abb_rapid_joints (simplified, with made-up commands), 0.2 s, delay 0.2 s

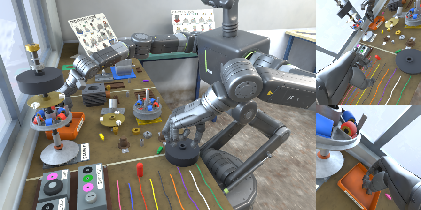R joints 106 0 -103 32 -107 58 -128, 782 -69 74, 7 -1 -100, 98 -18 7, 4, tips 16 33 124, 15 60 126, 7 45 63, -10 43 56, -22 42 51. L joints 135 75 -109 98 112 -67 -19, 506 369 175, 0 0 -100, -77 64 0, 34, tips 15 -22 125, 24 -71 126, 6 -71 125, -10 -41 66, -21 -39 60. Torso joints 164. Base. Camera 779 758 555, -39 -78 -50, -90 44 1
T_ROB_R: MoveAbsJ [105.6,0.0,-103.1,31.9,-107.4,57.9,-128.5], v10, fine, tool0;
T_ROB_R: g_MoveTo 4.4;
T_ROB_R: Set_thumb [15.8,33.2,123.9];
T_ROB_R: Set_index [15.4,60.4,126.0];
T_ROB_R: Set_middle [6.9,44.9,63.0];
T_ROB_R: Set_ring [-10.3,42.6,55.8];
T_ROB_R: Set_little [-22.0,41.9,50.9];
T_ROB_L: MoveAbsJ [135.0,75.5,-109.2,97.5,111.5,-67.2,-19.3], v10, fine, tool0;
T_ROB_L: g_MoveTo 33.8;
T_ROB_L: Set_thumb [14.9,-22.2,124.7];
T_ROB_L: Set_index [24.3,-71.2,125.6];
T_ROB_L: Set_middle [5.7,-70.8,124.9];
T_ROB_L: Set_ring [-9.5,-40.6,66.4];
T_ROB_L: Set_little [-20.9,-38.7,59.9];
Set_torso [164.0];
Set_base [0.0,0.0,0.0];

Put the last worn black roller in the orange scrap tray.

T_ROB_R: MoveAbsJ [102.8,0.1,-104.4,32.2,-109.0,55.3,-126.4], v150, fine, tool0;
T_ROB_R: g_MoveTo 0.0;
T_ROB_R: Set_thumb [17.3,44.2,120.4];
T_ROB_R: Set_index [17.7,48.1,121.6];
T_ROB_R: Set_middle [6.9,45.0,63.0];
T_ROB_R: Set_ring [-10.4,42.8,55.5];
T_ROB_R: Set_little [-21.5,41.9,50.9];
T_ROB_L: Set_thumb [14.6,-22.0,124.7];
T_ROB_L: Set_index [24.2,-70.5,125.6];
T_ROB_L: Set_middle [5.7,-70.4,124.9];
T_ROB_L: Set_ring [-9.6,-40.6,65.5];
T_ROB_L: Set_little [-20.7,-38.6,60.0];
